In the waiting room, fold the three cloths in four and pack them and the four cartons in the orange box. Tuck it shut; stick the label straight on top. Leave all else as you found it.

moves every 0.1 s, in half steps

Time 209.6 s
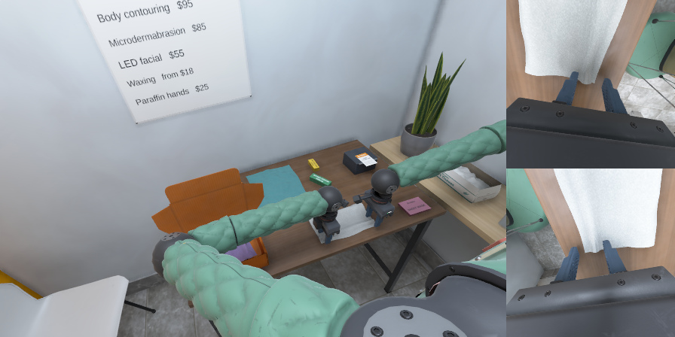C540 R596710402500600500471500596042e714611408 L545709386500600500529500404042e434636328

R499434498500506500500e502472506 L501440496500490500500
R498438513500514500500e504474505 L501446502500482500500
R497444527500518500500 L502454506500474500500
R496452544500520500500 L505464509500470500500
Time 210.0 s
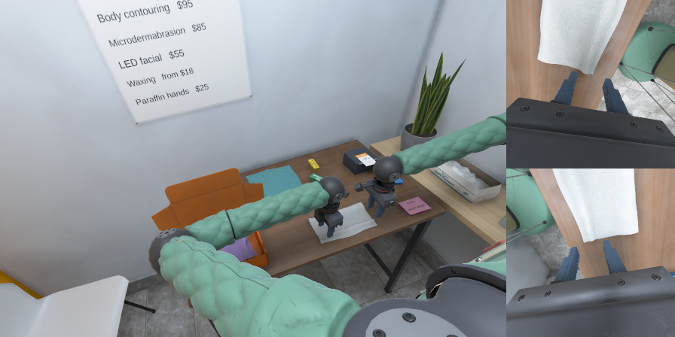C540 R596697405500600500479500598042e716605408 L545699387500600500541500409045e433633329

R494458555500522500500 L508466510500470500500
R491462565500522500500 L510472511500470500503
R489466572500522500500 L511474513500470500500
R487470572500522500500 L512480515500470500500
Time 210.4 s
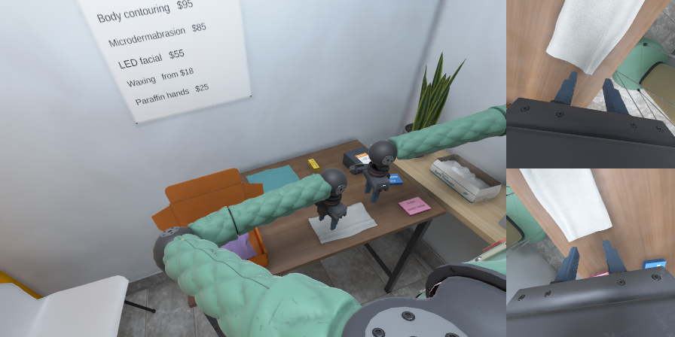C540 R595690418500600500494500600042e716602409 L547693390500600500559500420047e435634331

R483474574500522500500e475486519 L513484514500470500500
R479480567502522499500e469492521 L513492513500470500500
R475482564502524499500e465496523 L515494512500470500500
R473484558502526499500e465504521 L517496511502472499500
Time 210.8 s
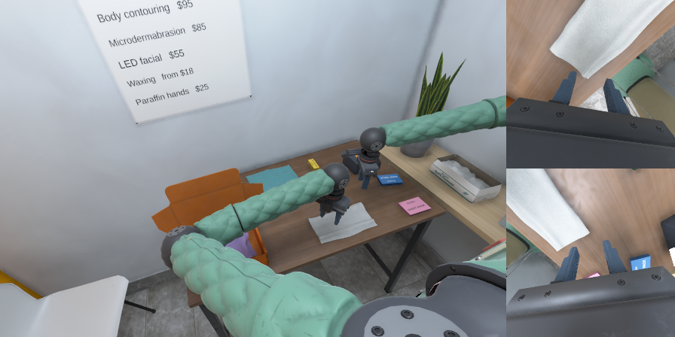C540 R591686433500600500511500599042e712600413 L550691393500600500575500434048e439637333

R470484559500528500500 L520498510502472499503
R469486557500530500500 L520500510500472500500
R467488558500530500500 L523500511500472500500e528514520
R465488557502530499500 L525498512500472500500
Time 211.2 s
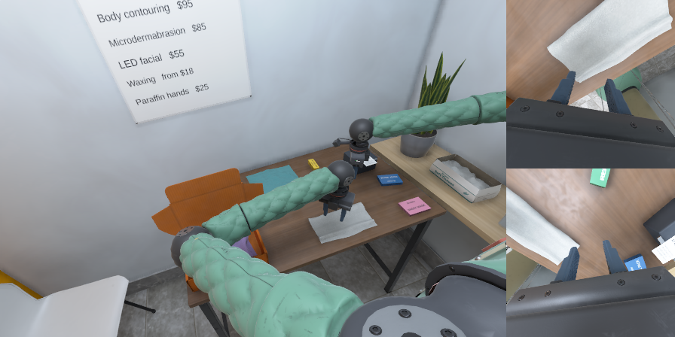C540 R585684446500600499532501595042e705601417 L555691396500600500587500451051e444640336

R463490557502530499500 L526498514500472500500
R461492558502530499500e445508523 L525500512500472500500
R460492561501530502500e443506524 L525502512502472499500
R460492561501530502500e440508523 L527500510502474499500
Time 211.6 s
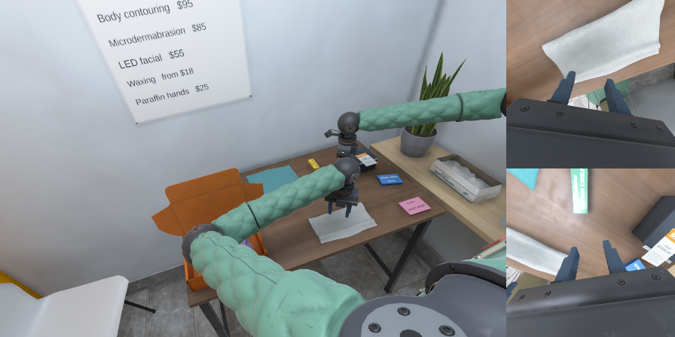C540 R577683459500600500551500586042e695601421 L560692399500600500595500470051e449644339

R459494559502530499500e438514522 L527502510500474500500
R456494557502530499500e432510524 L525500512500474500500
R454498556502530499500 L525502510500476500500
R448498556500530500500 L522500509500478500500
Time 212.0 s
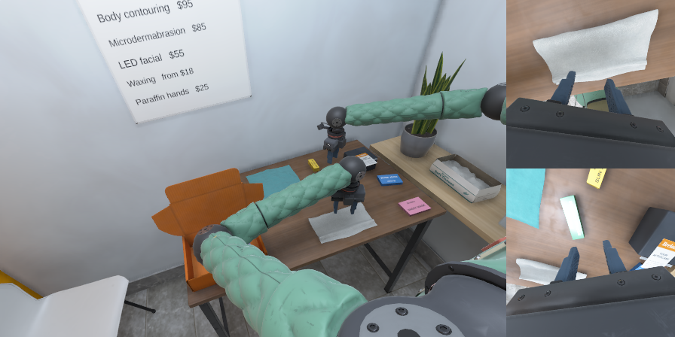C540 R569683471500600500569500573042e684602425 L566693402500600500599500488051e455648341

R444496553500530500500 L522500509502478499500
R442498552503530501500 L522504509502478499500
R440498553503530501500 L522504509500478500500
R440500548502528499500e410510514 L522502509500478500500
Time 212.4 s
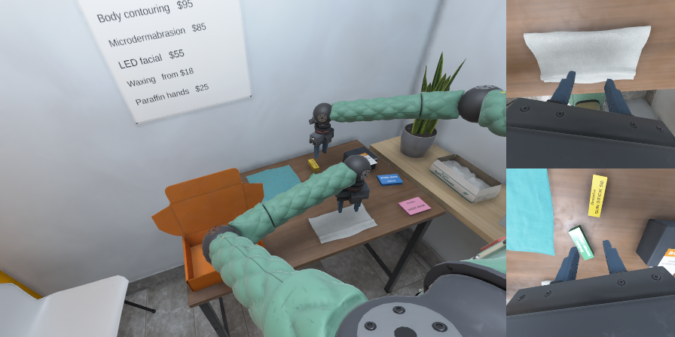C540 R557683483500600500583500556042e670605429 L570694404500600500600500503051e461651343

R445500542502524499500e410504514 L520502508500480500500
R455498535502520499500e423506510 L516502503500484500500
R467498522500514500500 L511500501502490499500
R484498510501508502500 L504498501
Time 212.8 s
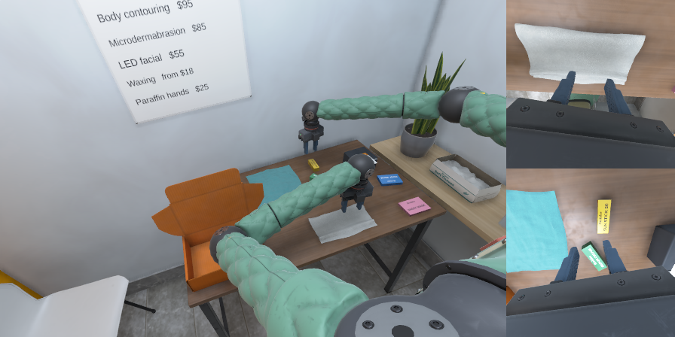C540 R548683491501600499590500543042e657605431 L574695406500600500599500515051e465654344

hold
L501496497500500500500
R499496496
L500498500
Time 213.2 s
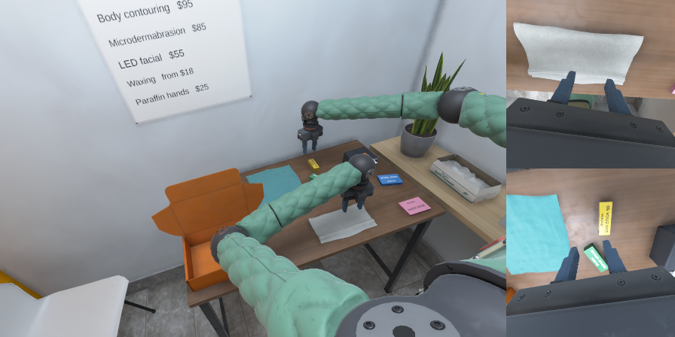C540 R547684492500600500591500542042e657605431 L574694406500600500599500516051e465654344

L510500503500498500500
L526504508
L543510515499496503500
L553516520499494503500
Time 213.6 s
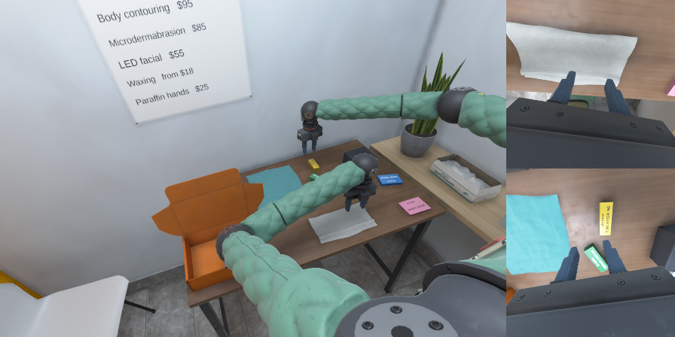C540 R547684492500600500591500542042e657605431 L579696408500600500598500517051e471655346

L555522519499492503500e558508527
L550530516501492502500e554508522
L538534512501492502500
L524538509501492502500
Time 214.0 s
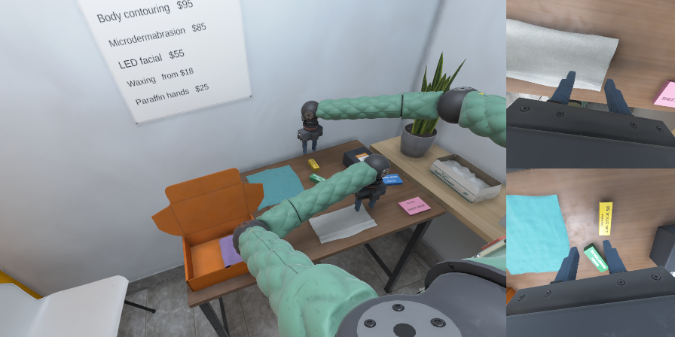C540 R547684492500600500591500542042e657605431 L590702412498600499597503523051e481657350

L513542502501494502500
L506540498500496500500
L501534497500498500500
L499526498
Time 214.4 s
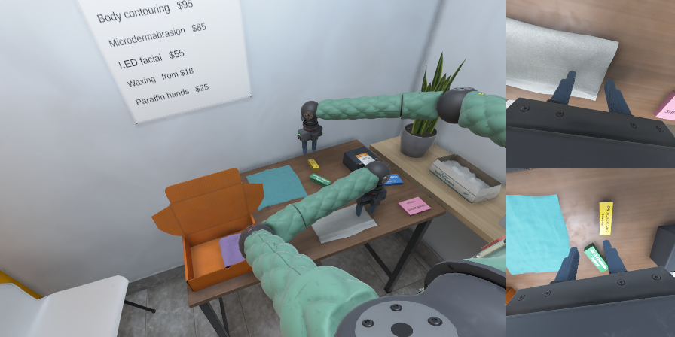C540 R547684492500600500591500542042e657605431 L591711413497600499596503526051e485660349

L499514498
hold
L499496498
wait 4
L499496498
hold
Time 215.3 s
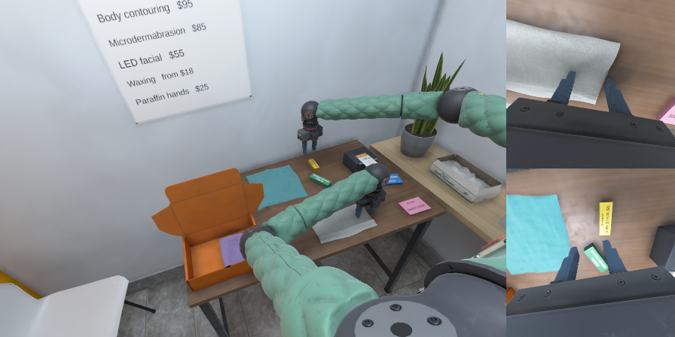C540 R547684492500600500591500542042e657605431 L592713413497600499596503526051e485661348

hold
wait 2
L499502496
L499504496
L499506498
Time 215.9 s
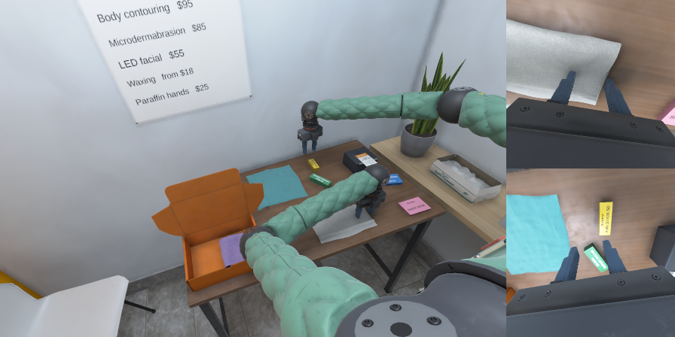C540 R547684492500600500591500542042e657605431 L592714413497600499596503526051e485661348

L499506498
L499506498
L499504498
L499504498
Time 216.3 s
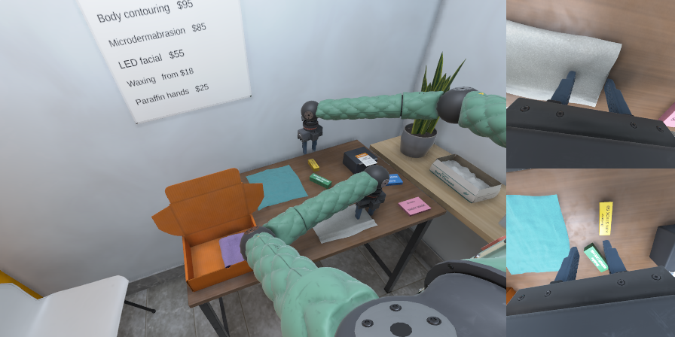C540 R547684492500600500591500542042e657605431 L592715413497600499596503526051e485662348

L499506496
hold
hold
L497506497499500503494
hold
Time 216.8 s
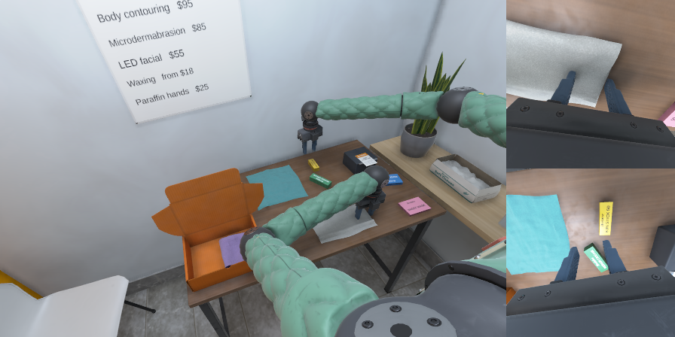C540 R547684492500600500591500542042e657605431 L592715413497600499596503526051e485662348

L494504496500500500490
L492504494
L490504495499500503490
L492504496499500503490
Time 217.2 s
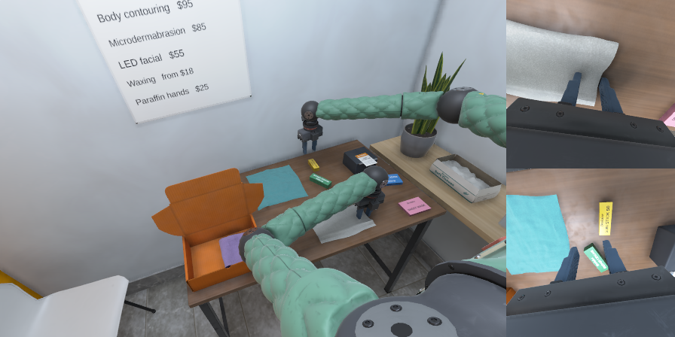C540 R547684492500600500591500542042e657605431 L591715412497600499596503526032e484662347

L492504496499500503497
L492504494
L492504494498500501492
L492504494
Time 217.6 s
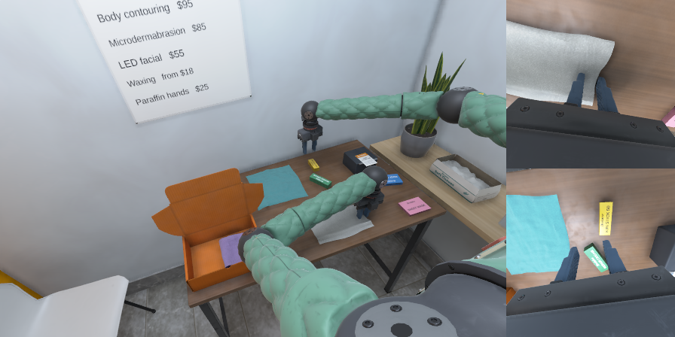C540 R547684492500600500591500542042e657605431 L590715412497600499596503526022e484662347

L492504496500500500494
L492506496
L492504494501500502493
L490504495
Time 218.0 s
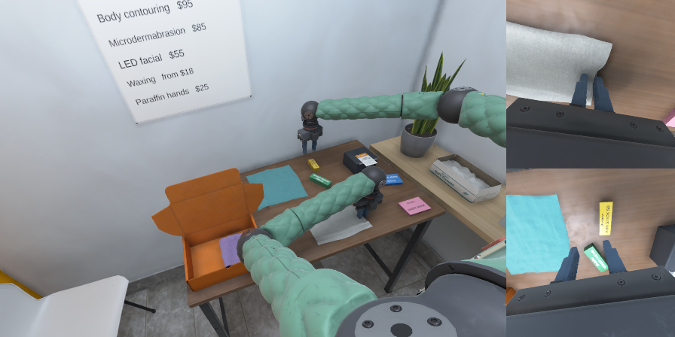C540 R547684492500600500591500542042e657605431 L589715412497600499596503526012e483662346

L490504497500500500495
L492504496
L492506494
L492506494
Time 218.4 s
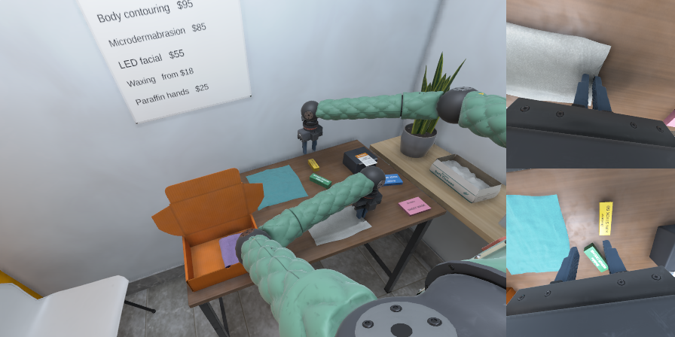C540 R547684492500600500591500542042e657605431 L588715412497600499596503526008e482662346

hold
L494504496
hold
hold
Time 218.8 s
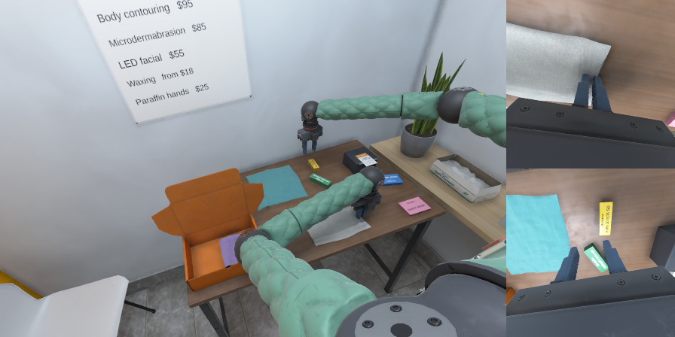C540 R547684492500600500591500542042e657605431 L587715411497600499596503526008e481662346

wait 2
L499496498500500500506
L499494496500500500504
L499488496501500497500
L499480498501500497510
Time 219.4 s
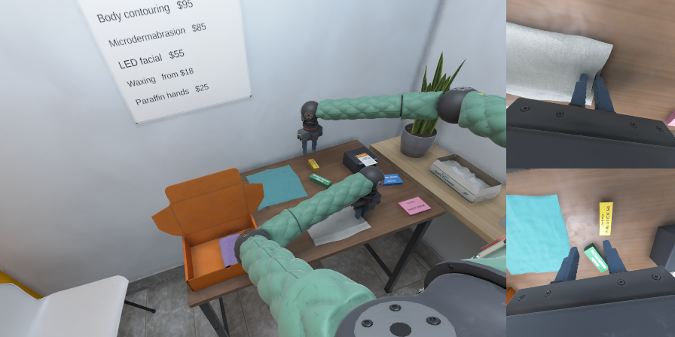C540 R547684492500600500591500542042e657605431 L587714411498600499596502526013e481662345

L497476499501500497500
L496480495501500497531
L489484493
L485486493500500500509
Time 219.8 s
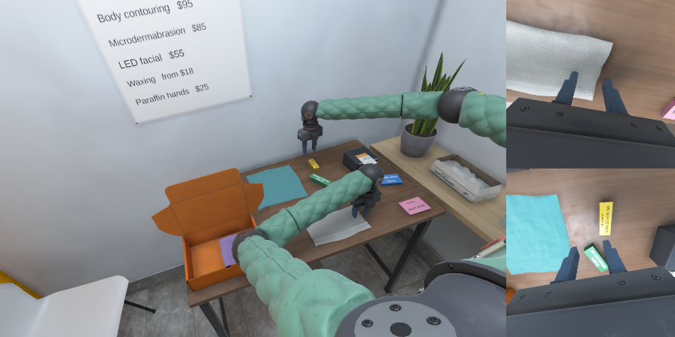C540 R547684492500600500591500542042e657605431 L586711411499600500596501526043e479661345

L483490493500500500500
L485494494
hold
hold
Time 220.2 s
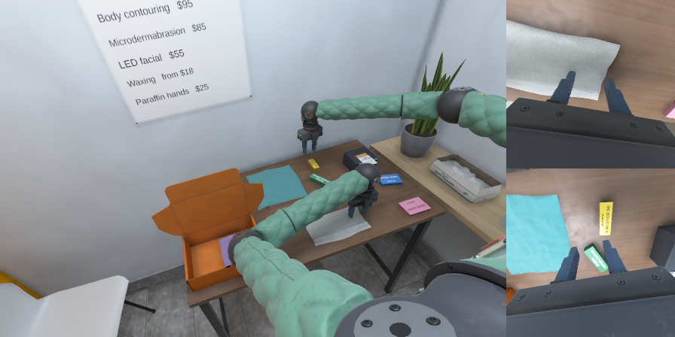C540 R547684492500600500591500542042e657605431 L584710410499600500596501526052e477661344

hold
L506512500500502500503
L511522501501504502500
L510520499501504502500
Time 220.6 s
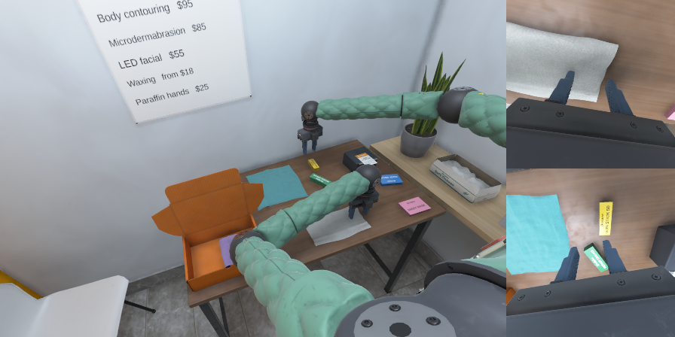C540 R547684492500600500591500542042e657605431 L585712411499600500597501525055e478662344

hold
hold
L497496499
hold
hold
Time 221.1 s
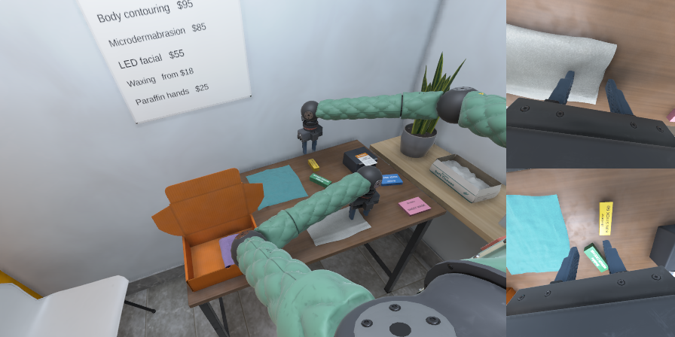C540 R547684492500600500591500542042e657605431 L585713411499600500597501524055e479662345

hold
L499500498
L499502498
L499504496
L499506496
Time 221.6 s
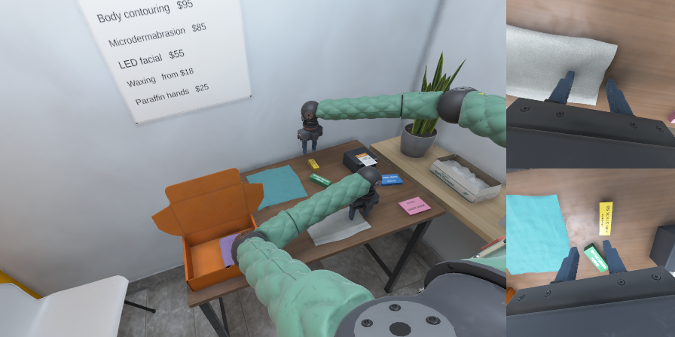C540 R547684492500600500591500542042e657605431 L585714411499600500597501524055e479662344

L499506498
L499506498
L501504497
L499506496
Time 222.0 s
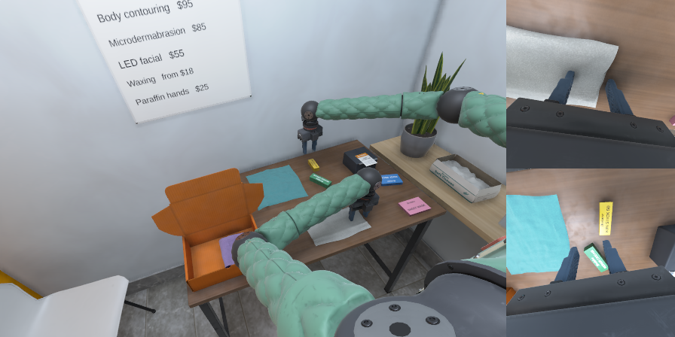C540 R547684492500600500591500542042e657605431 L585716411498600500597502524055e479663344

hold
L499506496
hold
hold
L499506496499500498494
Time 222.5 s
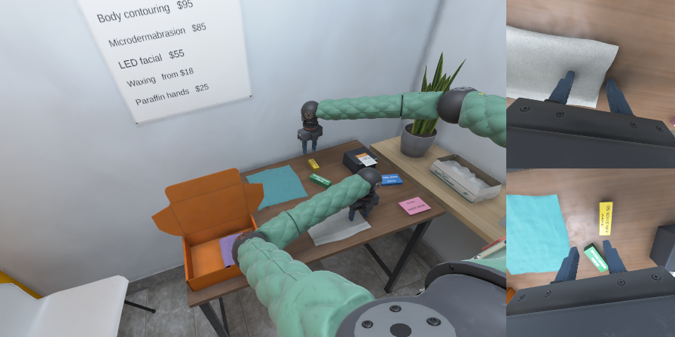C540 R547684492500600500591500542042e657605431 L585716411498600500597502524055e479663344

L497506497
L494504496501500497491
L494504496
L494506496499500498492
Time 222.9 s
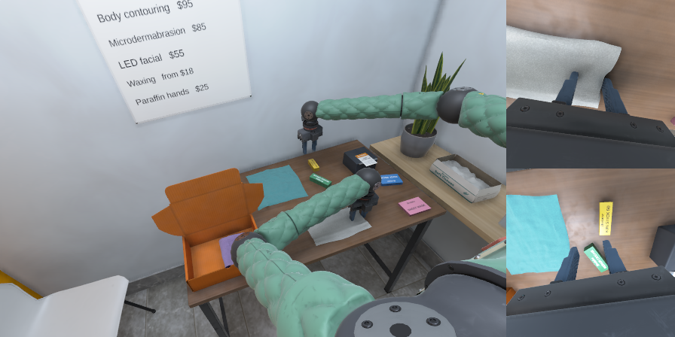C540 R547684492500600500591500542042e657605431 L584716411498600500597502524036e479663344

L494506496
L494504496499500498495
L494504494
L494504496502500499493
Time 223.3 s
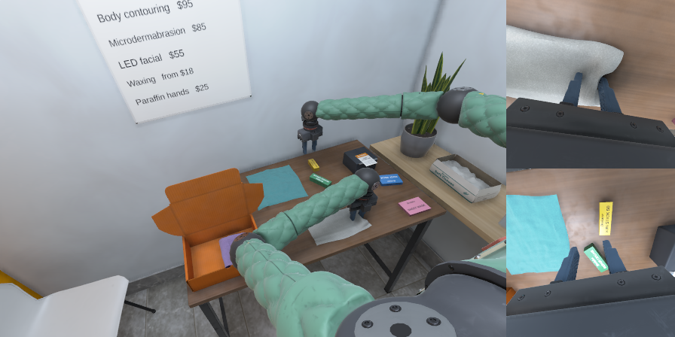C540 R547684492500600500591500542042e657605431 L584715411499600499597501524029e478663343

L494506494
L494504496499500498495
L494504496
L494506496500500500492
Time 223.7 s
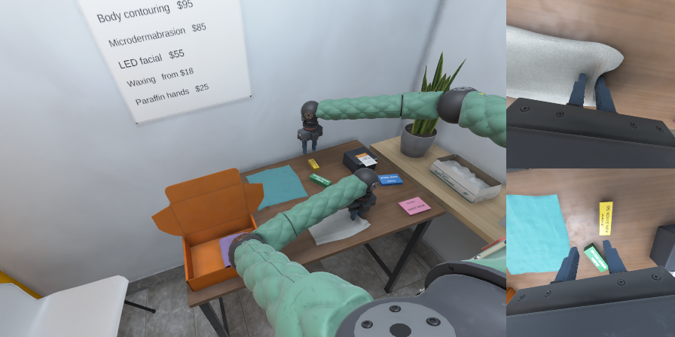C540 R547684492500600500591500542042e657605431 L583715410499600500597501524012e477663343

L494506494
L492506494500500500495
L492504494
L492504494500500500495
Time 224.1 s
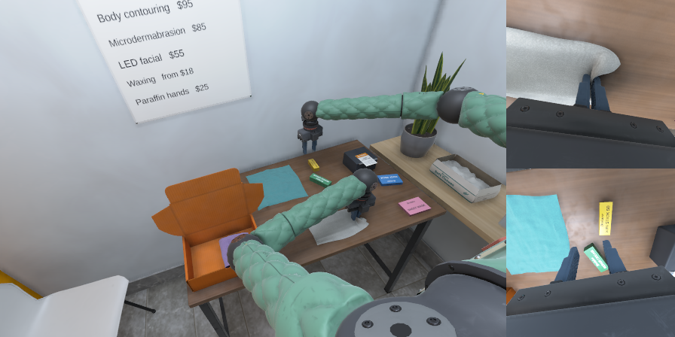C540 R547684492500600500591500542042e657605431 L582715410499600500597501524003e476663342

L492506494
hold
hold
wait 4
L497490497
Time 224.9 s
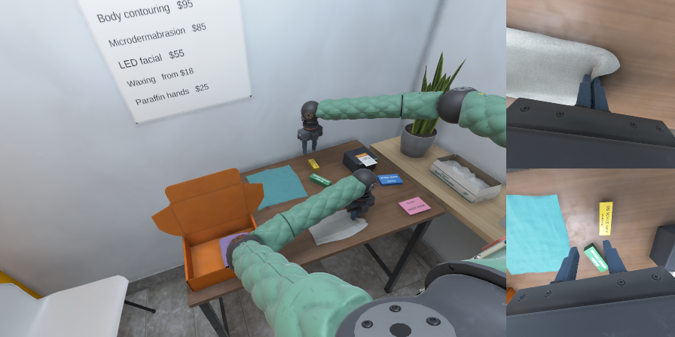C540 R547684492500600500591500542042e657605431 L581715410499600500597501524003e475663342

L494480496
L494464496
L494450496499498498500
L492440496
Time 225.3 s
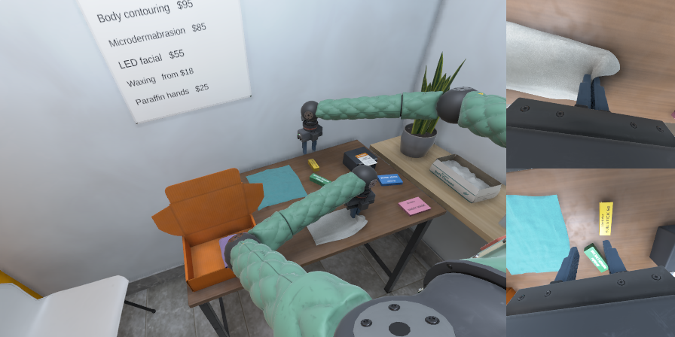C540 R547684492500600500591500542042e657605431 L580709410499600500597501524003e474661342

L487438494
L483440493
L477440493e478474510
L470442492
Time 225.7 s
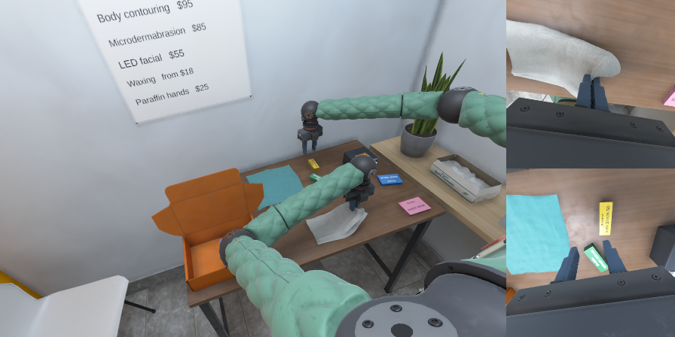C540 R547684492500600500591500542042e657605431 L577697409500600500597500525003e470657344

L464444489
L462446488
L458444489e457456504
L456448488e446436510
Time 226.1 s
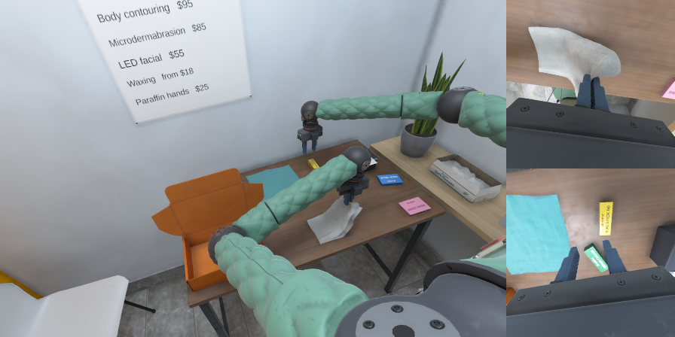C540 R547684492500600500591500542042e657605431 L569686407500600500597500525003e462651343

L456448488e449444505
L456452488e453454499
L456452488500498500500e450440502
L454448489e451440498
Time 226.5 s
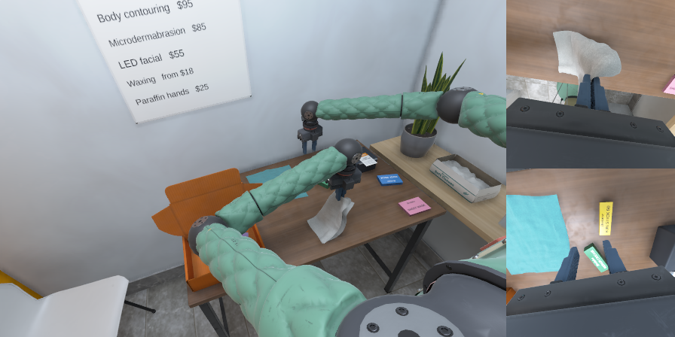C540 R547684492500600500591500542042e657605431 L560676405500600500597500525003e451639344

L453450487500496500500e458458489
L454452484
L451454487500496500500
L451456487500496500500e453446487
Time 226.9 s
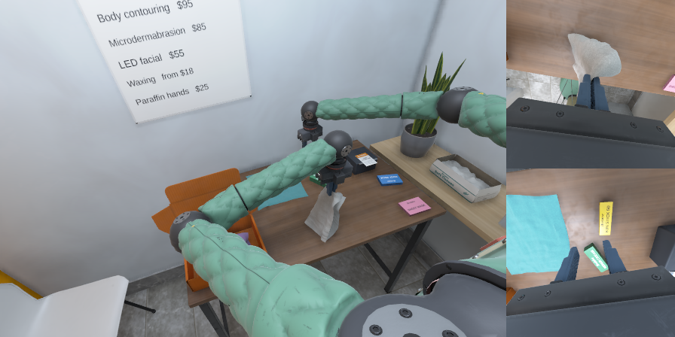C540 R547684492500600500591500542042e657605431 L550667403500600500596500527003e443631341

L447458487500496500500e449432486
L446462485500496500500e454450478
L447472482497496499500
L445478483
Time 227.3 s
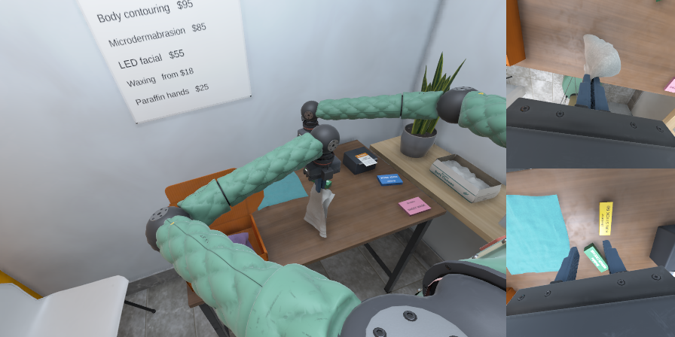C540 R547684492500600500591500542042e657605431 L539660401500600500595500530003e432621336

L444482484500498500500
L443486482
L441488482
L438488481
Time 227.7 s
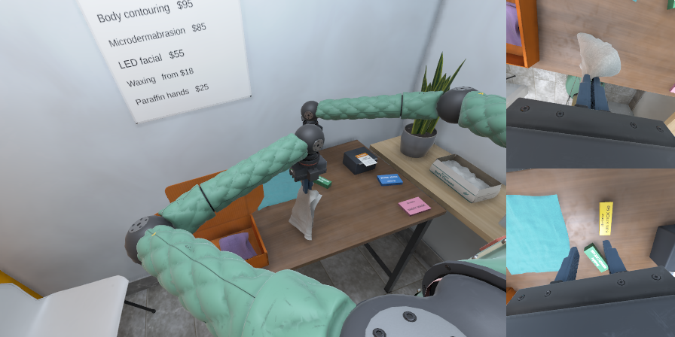C540 R547684492500600500591500542042e657605431 L527657398500600500595500531003e424619327

L441488482
L462492488
hold
hold
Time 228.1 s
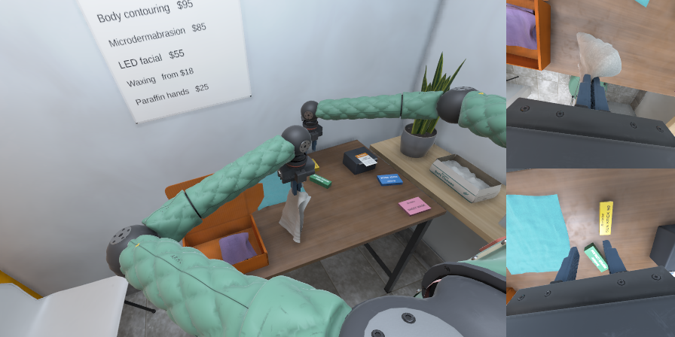C540 R547684492500600500591500542042e657605431 L519656396500600500595500531003e419617321

hold
hold
hold
hold
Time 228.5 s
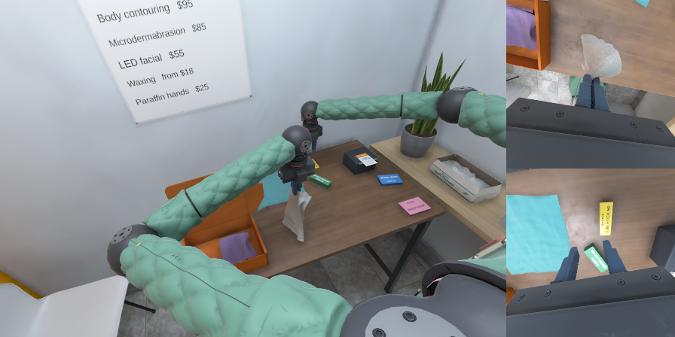C540 R547684492500600500591500542042e657605431 L519656396500600500595500531003e419617321

L503498497
hold
L501498497
hold
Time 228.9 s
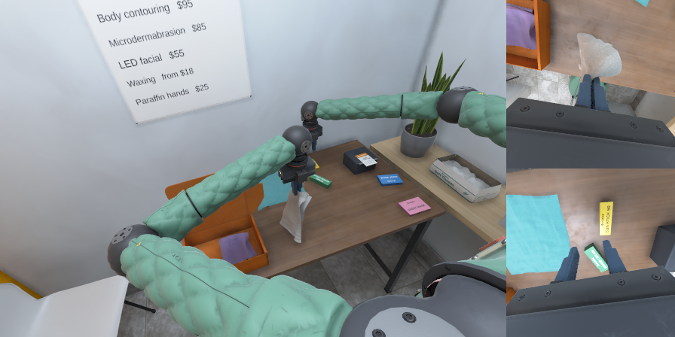C540 R547684492500600500591500542042e657605431 L519656396500600500595500531003e419617321

hold
hold
hold
hold
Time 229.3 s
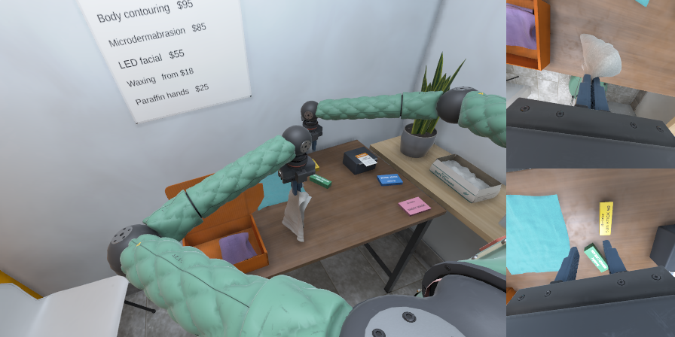C540 R547684492500600500591500542042e657605431 L519656396500600500595500531003e419617321

L475494490
L450492484e472484461
L435492478
L437492477
